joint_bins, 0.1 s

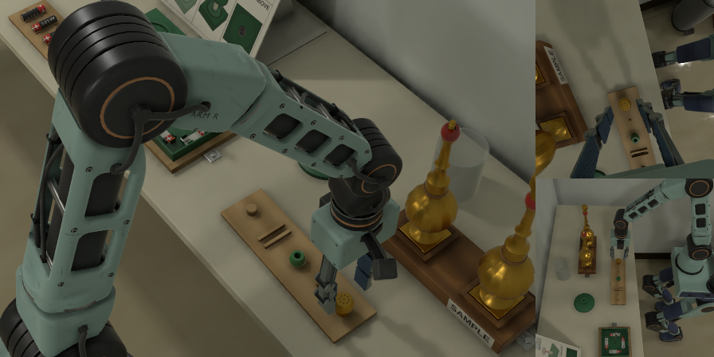R joints 1 14 -6 126 2 41 -100, 398 -47 75, 0 0 -100, -100 -2 0, 52. Torso joints 243. Base. Camera -34 -475 1087, 36 50 -79, 81 -58 0

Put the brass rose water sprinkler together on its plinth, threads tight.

129 133 129 129 129 122 127 96 128 128 128 128
